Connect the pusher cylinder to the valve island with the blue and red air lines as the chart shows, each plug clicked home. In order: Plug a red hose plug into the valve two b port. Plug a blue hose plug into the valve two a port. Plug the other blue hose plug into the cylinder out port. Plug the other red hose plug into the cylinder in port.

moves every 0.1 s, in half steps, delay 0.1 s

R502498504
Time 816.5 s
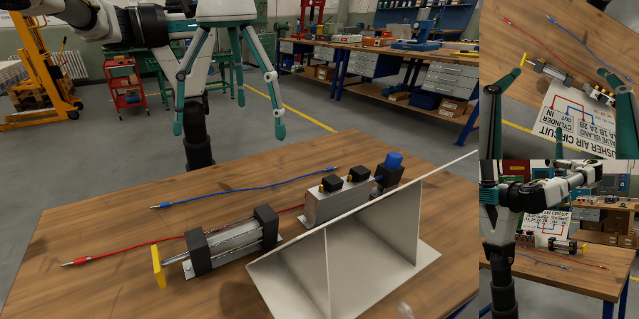C532 R499540343500600500594500534175t500404700i583548700m417548700e410481364

B499504500
B498515500
B496530500
B495545499
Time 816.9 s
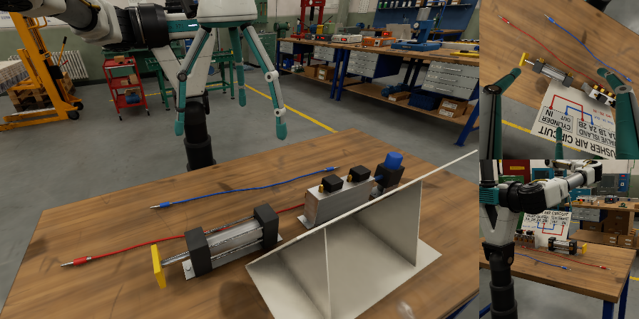C532 R501540345501600501594499534175t500404700i583548700m417548700e416481366

B494555499
B493561499
B492561500
B492556500
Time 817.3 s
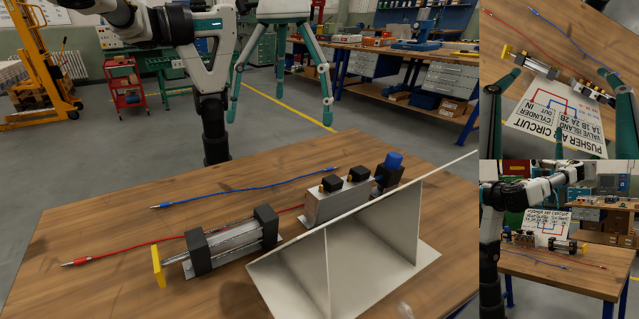C532 R527540357500600500594500534175t500404700i583548700m417548700e440481378

B494547500
R482498494 B495536499
B497522500
hold
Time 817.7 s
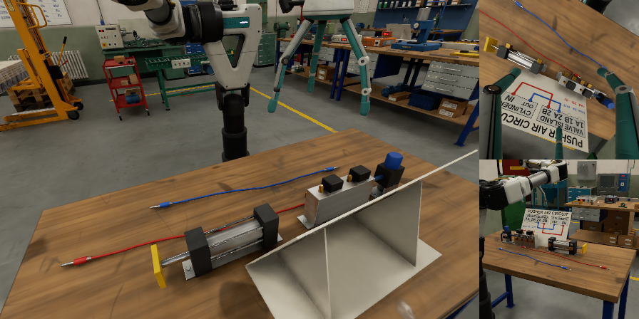C532 R542540365499600500594501534175t500404700i583548700m417548700e451481385

hold
hold
hold
hold
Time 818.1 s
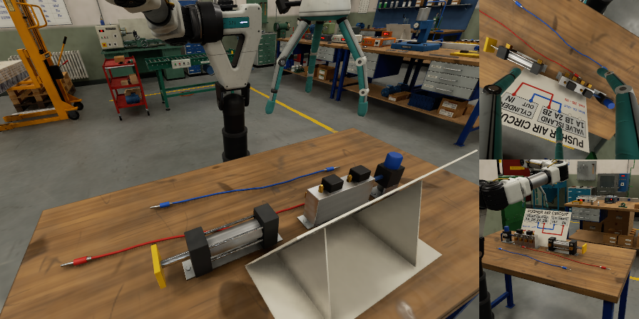C532 R538540363501600500594499534175t500404700i583548700m417548700e450481385

hold
hold
hold
hold
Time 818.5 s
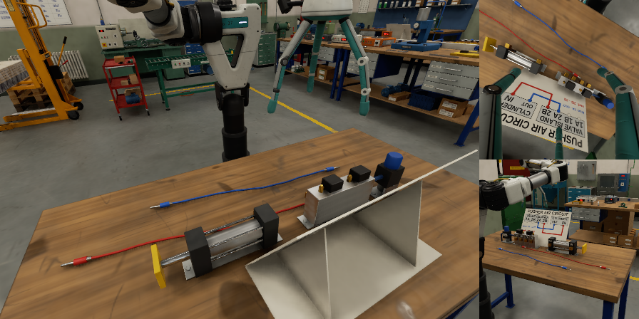C532 R540540364500600500594500534175t500404700i583548700m417548700e452481385

hold
R499506504500494500500t500501500i499500500m501500500 B500500500
R500516507500486500500t500507500i494497500m506497500
R497532510500472500500t500512500i490494500m510494500
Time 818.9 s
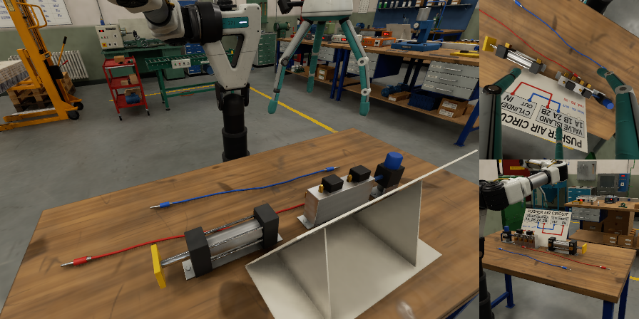C532 R540541364500600500593500537174t500407700i581547700m419547700e452482385

R493548515500460500500t500511500i490494500m510494500
R489564517500448500500t500511500i491494500m509494500
R485576519500438500500t500511500i491494500m509494500
R487580520500434500500t500511500i491495500m509495500e476546492
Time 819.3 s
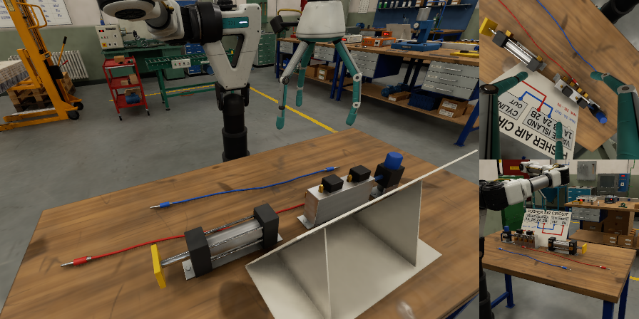C532 R538552367500600500579500562141t500423700i567538700m433538700e449489383

R487582520500432500500t500511500i490495500m510495500
R487582520500432500500t500511500i490495500m510495500
R487584520500432500500t500511500i490495500m510495500
R487584520498432499500t500511500i490494500m510494500
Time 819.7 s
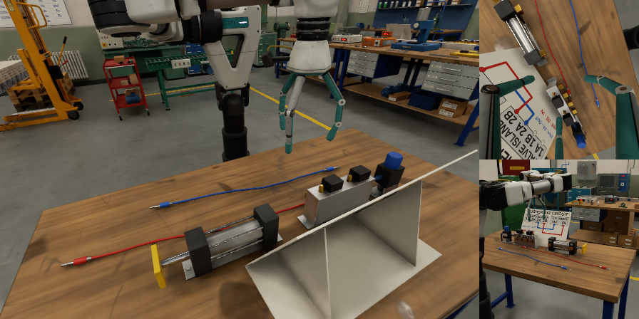C532 R536566370500600501547500588112t500438700i554532700m446532700e445497382

R487584520498432499500t500511500i490494500m510494500
R486582522500432500500t500511500i490494500m510494500e481542498
R487582520500434500500t500512500i490494500m510494500
R489580517500438500500t500512500i490494500m510494500
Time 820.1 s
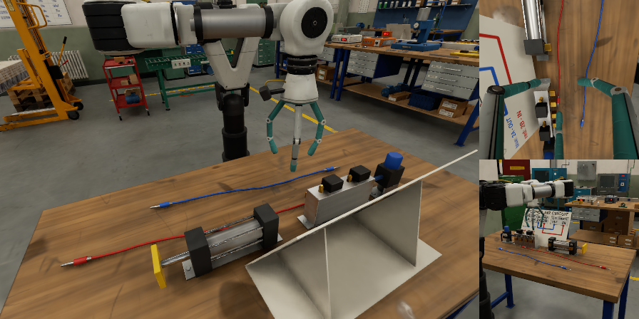C532 R533581373500600500508500600082t500453700i541524700m459524700e442505382

R491582516500442500500t500512500i490494500m510494500
R494578511498454499500t500512500i489494500m511494500
R497578508498464499500t500513500i489494500m511494500
R503574502498478499500t500512500i489494500m511494500
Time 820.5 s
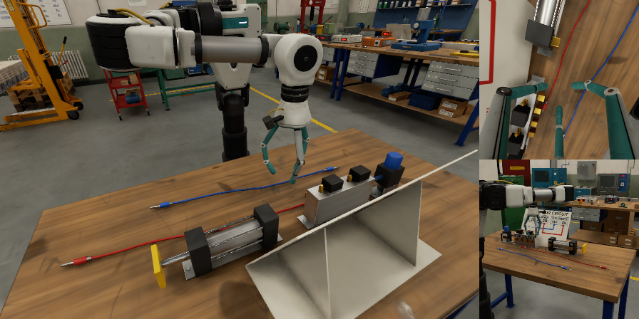C532 R532596374500600500478500597050t500470700i528516700m472516700e441512382

R506570499500486500500t500506500i495497500m505497500
R508564496500492500500t500503500i495497500m505497500e513530503
R506556495500494500500t500509498i490494497m510494497
R505542496498496499500t500501500i498499500m502498500
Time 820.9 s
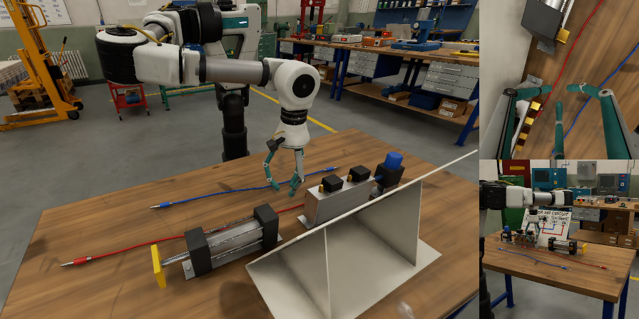C532 R533608373500600501471499596029t500480699i518511699m482511699e443518382

R503528500498496499500
Ri504502501m496502501
hold
hold
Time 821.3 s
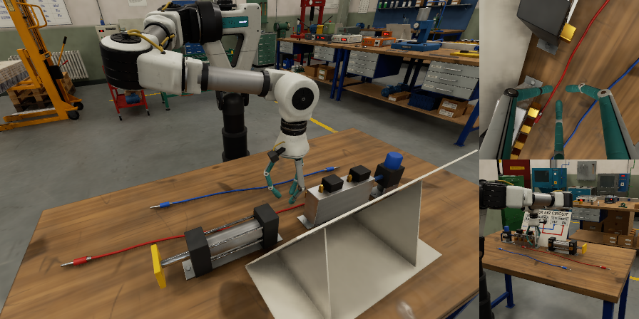C532 R533612373500600500469500595032t500478700i519511699m480511699e443520383

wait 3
R502496504
hold
R502496504
R502496504
hold
hold
R502508504
R503522502
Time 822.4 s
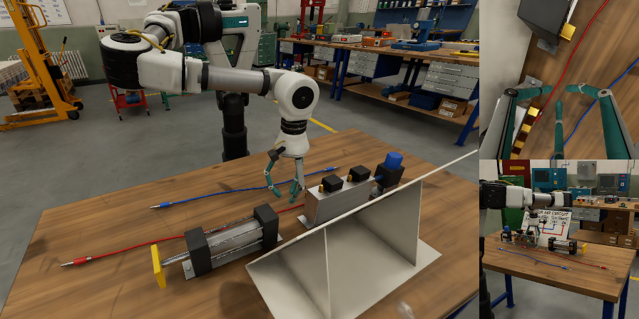C532 R533611373501600500469500595032t500478700i520511699m480511699e443520383

R502540501
R502550501499500502500
R501546506
R499534512
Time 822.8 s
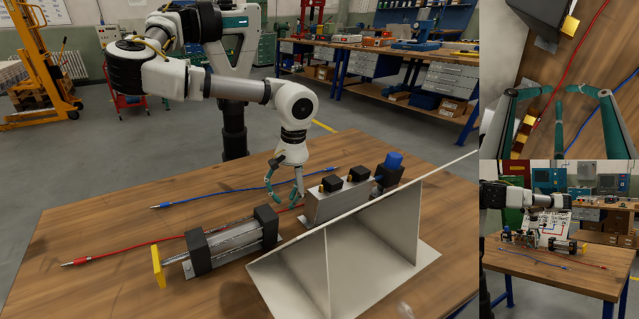C532 R533619373500600500469500595032t500478700i520511699m480511699e445524383

R494518521500502500500
R490506533500504500500
R487500543500506500500
R488498549500508500500
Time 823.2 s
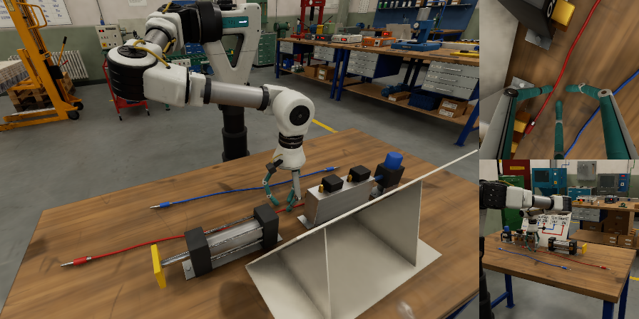C532 R532622378500600500471500596032t500478700i520511699m480511699e443526384

R490498553500510500500e487500500
R494498554500510500500
R507498550500510500500
R519498547500510500500
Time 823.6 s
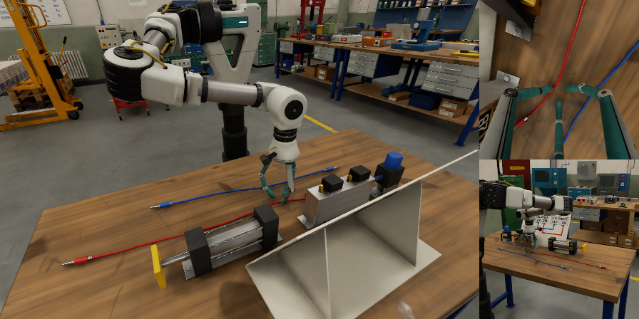C532 R531622386500600500476500597032t500478700i520511699m480511699e442527384

R531498539500508500500
R537498531502506501500
R541498526502506501500
R539498522
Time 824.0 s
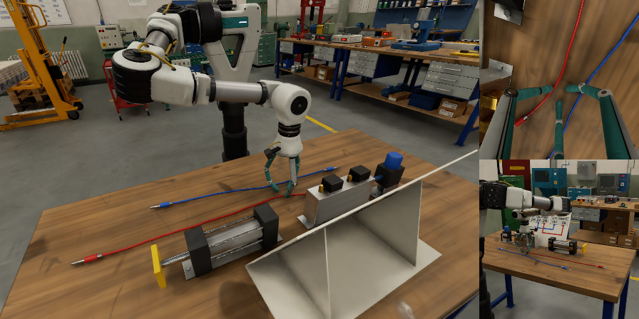C532 R536622392500600500481500598032t500478700i520511699m480511699e448528384

R534498518500504500500
R526498515
R516498509
hold
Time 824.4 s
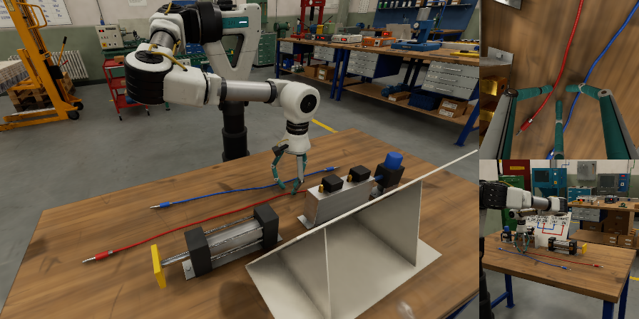C532 R541622394500600501482499598032t500478700i520511699m480511699e452529384

R503498502t500500499
hold
hold
R496498505
R491498508
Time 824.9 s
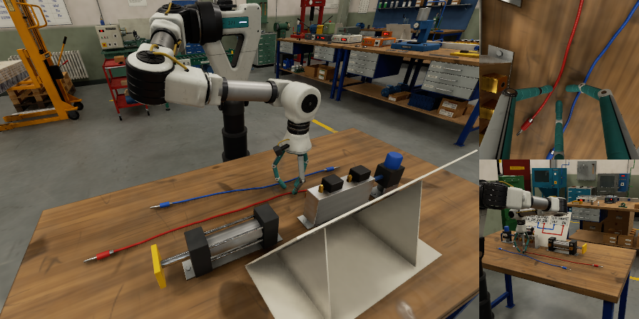C532 R541622395500600501482499598032t500478699i520511699m480511699e452529384

R485494513498502499500t500500501
R486488515
R501476511497506500500
R525468504499510502500
